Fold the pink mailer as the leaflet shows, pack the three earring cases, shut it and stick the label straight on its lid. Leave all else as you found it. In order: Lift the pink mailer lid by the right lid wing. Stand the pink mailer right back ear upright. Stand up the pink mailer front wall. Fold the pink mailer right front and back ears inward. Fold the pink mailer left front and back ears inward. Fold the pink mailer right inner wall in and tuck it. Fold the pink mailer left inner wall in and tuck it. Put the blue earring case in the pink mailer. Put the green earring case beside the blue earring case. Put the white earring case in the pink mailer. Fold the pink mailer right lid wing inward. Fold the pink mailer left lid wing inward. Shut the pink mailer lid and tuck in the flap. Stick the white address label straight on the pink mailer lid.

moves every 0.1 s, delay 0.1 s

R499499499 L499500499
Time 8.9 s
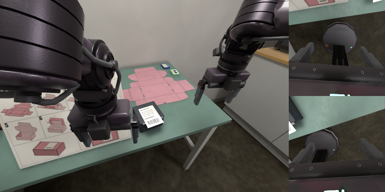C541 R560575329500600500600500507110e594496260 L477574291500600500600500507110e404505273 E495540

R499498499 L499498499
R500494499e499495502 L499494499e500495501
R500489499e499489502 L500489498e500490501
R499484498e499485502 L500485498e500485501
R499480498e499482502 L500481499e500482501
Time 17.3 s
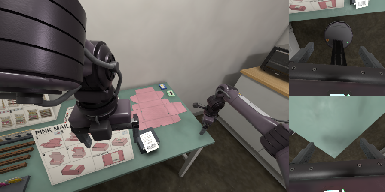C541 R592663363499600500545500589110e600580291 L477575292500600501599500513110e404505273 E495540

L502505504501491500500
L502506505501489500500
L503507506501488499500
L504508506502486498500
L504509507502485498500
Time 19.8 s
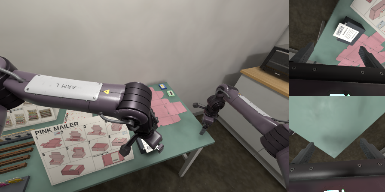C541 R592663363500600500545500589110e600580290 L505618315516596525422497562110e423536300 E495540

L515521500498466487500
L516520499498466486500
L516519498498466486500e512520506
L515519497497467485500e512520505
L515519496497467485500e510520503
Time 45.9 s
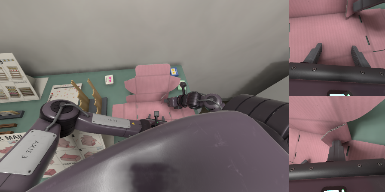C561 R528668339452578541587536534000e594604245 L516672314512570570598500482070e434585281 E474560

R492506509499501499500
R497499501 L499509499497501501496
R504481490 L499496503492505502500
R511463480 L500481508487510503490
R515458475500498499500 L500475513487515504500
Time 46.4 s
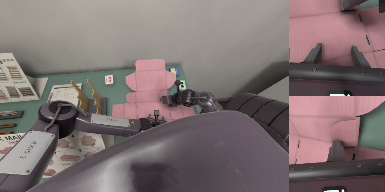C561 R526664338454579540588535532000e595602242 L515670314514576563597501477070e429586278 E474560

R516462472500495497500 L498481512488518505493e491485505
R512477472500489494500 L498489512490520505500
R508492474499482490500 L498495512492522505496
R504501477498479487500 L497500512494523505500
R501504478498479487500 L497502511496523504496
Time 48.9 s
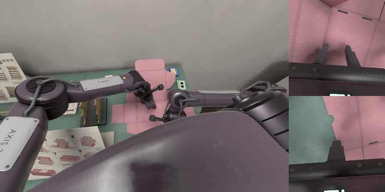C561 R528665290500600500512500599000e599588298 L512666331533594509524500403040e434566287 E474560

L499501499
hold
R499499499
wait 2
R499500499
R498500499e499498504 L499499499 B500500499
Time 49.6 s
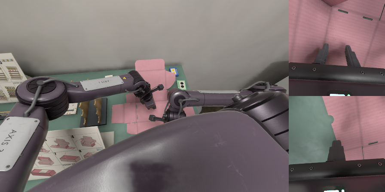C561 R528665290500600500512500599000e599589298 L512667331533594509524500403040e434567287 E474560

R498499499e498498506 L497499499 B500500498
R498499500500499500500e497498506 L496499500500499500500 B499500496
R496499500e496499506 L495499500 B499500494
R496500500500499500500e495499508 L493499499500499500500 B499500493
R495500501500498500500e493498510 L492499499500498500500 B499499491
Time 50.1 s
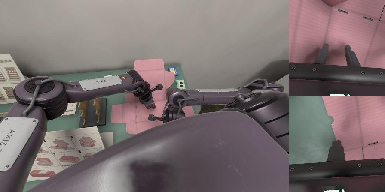C561 R526665291500600500511500599000e598588301 L510667331533594509525500403040e433566286 E474560

R494499502500498500500e493498510 L491499500500498500500 B499499490
R493499502500498500500e492498511 L490499501500498500500 B499500488
R492500502500497500500e490499512 L489500501500497500500 B498500487
R491499502500497500500e490498513 L488499500500497500500 B498499486
R491499501500497500500e489498513 L486499500500497500500 B498499485
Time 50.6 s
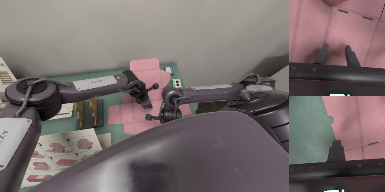C561 R523665292500600500506500600000e593587307 L505667332533594510530500405040e429566286 E474560

R490499502500497500500e488498513 L486499500501497500500 B498500483
R489499503500496500500e487498513 L485499500501496500500 B498500482
R488499503500496500500e486498513 L483499500500496500500 B498499481
R488500502500496500500e486498513 L483500500500496500500 B498499481
R488500503501496500500e485498512 L483500500500496500500 B498499480
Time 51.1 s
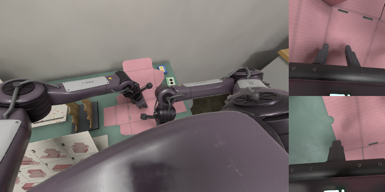C561 R517665294500600500499500600000e586586314 L497666333532594513536500407040e422566284 E474560

R488499503501496500500e484498512 L482499499500496500500 B497499478
R487499502500496500500e484498512 L481499499500496500500 B497499478
R487499501500496500500e484499510 L481499498500496500500 B497500477
R486499502500495500500e484498510 L480499498500495500500 B497500477
R485499502500495500500e483498510 L479500498500495500500 B497499477
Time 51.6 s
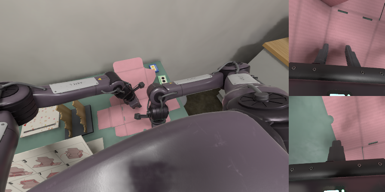C561 R510665296500600500491500600000e577585320 L487666333531594515544500410040e414565281 E474560

R485499502500496500500e483498509 L480499498500496500500 B497499476
R486499502500495500500e483499507 L480499498500496500500 B497499476
R486500501500495500500e483499507 L480499497500495500500 B497499476
R485500500500495500500e483499507 L480500496500495500500 B497499476
R485499501500496500500e483499506 L480499496500495500500 B497499476
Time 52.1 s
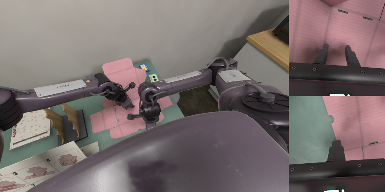C561 R502665298500600500482500598000e568585324 L476666332529594518552500415040e406564277 E474560

R486499500500496500500e484499505 L480499496500495500500 B498499477
R486499500501495500500e484499505 L481499496500496500500 B498500477
R486499500500495500500e484499504 L481500496500496500500 B497500477
R486499500500496500500e485499504 L481500495500496500500 B497499478
R487499499500496500500e486499503 L482499494500496500500 B497499479
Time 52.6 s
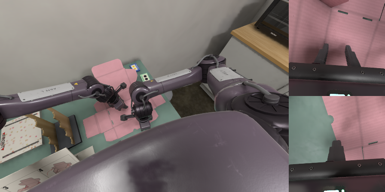C561 R495665299501600500473500596000e560584327 L465667330528594520559500419040e399563272 E474560

R488499500500496500500e486499503 L484499495500496500500 B497499480
R488500499500496500500e487499502 L484500495500496500500 B498499480
R489500498500496500500e488500502 L485500495500496500500 B498499481
R489499499500497500500e489499502 L486499495500496500500 B498500482
R490499499501497500500 L487499494500497501500 B498500483
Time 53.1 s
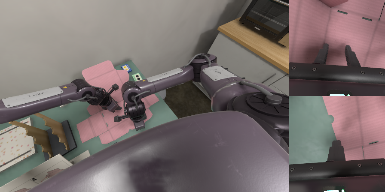C561 R488665299501600500466501594000e552584328 L456666328526594522565500424040e393562267 E474560

R491499498501497500500 L488499495500497500500 B498500485
R492500499500497500500 L489500495500497500500 B498499486
R492499499 L490499496500498500500 B498499487
R494499499500498501500 L492499496500498500500 B499500488
R495500499500498501500 L493500496500498500500 B499500490
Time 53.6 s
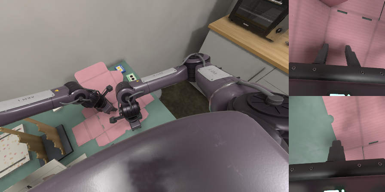C561 R483665299501600500461500592000e548584329 L450666326525594524569500428040e389562263 E474560

R495500498500498500500 L493500497500498500500 B499499491
R496499498 L495499497 B499499493
R498499499500499500500 L497499497 B499500495
R498499499500499500500 L497499498500499500500 B500500496
hold
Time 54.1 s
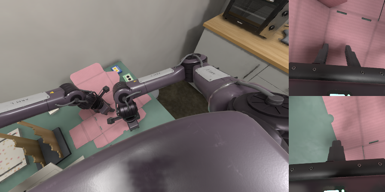C561 R481665298500600500459500591000e545584329 L446666325524594524571500430040e387562260 E474560

R499500499
L500500499
hold
hold
hold
hold
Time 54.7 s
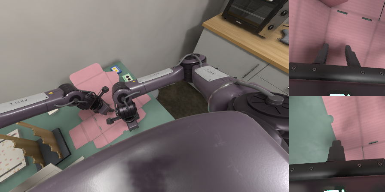C561 R480665298500600500458500591000e545585329 L446666325524594524572500430040e387562260 E474560

R502508490500499500500e496497502 L499509498500499500500
R503516481e491494503 L498517497
R503519485e491493503 L499514498501499500500
R502518493e494494503 L500507499
R501510498e497497502 L501505499
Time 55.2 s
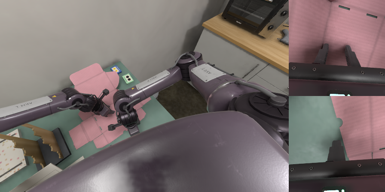C561 R481673293500600500458500591000e541582330 L446673324524594525573500431040e388565260 E474560

R501502499500499501500 L501505500
L501508499
R501500500500500500500 L501512499
L501513499
hold
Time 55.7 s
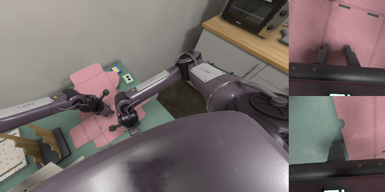C561 R481674294500600500457500590000e540582331 L445673326524594526573500431040e388566262 E474560

L501513499499500501500
hold
hold
hold
R501499501
R502499502
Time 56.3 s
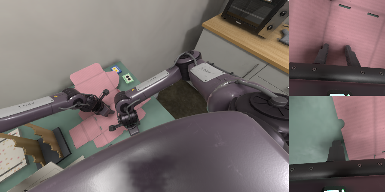C561 R481673294500600500457500590000e541582331 L445673326524594525573500431040e388566262 E474560

R502500502
hold
hold
R499501503
R496503506
R495502507
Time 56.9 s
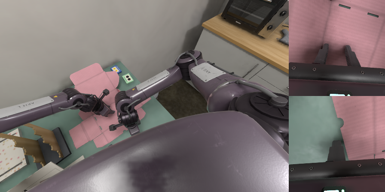C561 R481674295500600500457500590000e541582331 L445673326523594525573500431040e388566262 E474560

R495500507
hold
R496499506
hold
R496498505500501503500
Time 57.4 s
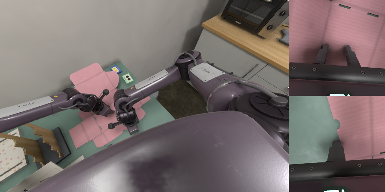C561 R480675297501600499457501590000e540582332 L445673326523594525573500431040e388566262 E474560

R497497504497501509500
R497496504494500516500
R496495504493499521500
R496495505494498521500
R496495505497495517500
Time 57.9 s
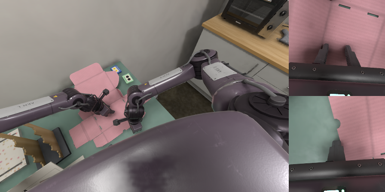C561 R479673296478597489455500589000e563580330 L445673326523594526573501431040e387566262 E474560

R497496505501492512500
R496497504503491509500
R496497504504491509500e511494499
R495496504510491511500
R495495504516492512500
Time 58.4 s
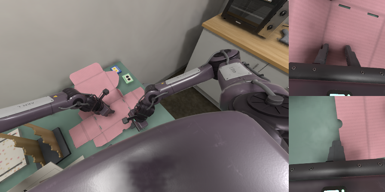C561 R479672297461591486442488580000e573578328 L445673326523594526573501432040e387566262 E474560

R494492505516499510500
R493489506513505507500
R492485509505504505500
R490483511496500503500
R487483514493498502500
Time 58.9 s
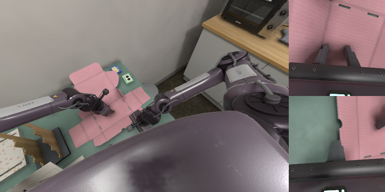C561 R478668299451587501444467576000e578577326 L444673326523594526573501432040e387566262 E474560

R486485517492500502500
R489491519492506502500
R493498520492512501500
R498501519492515500500
R500500518492515500500
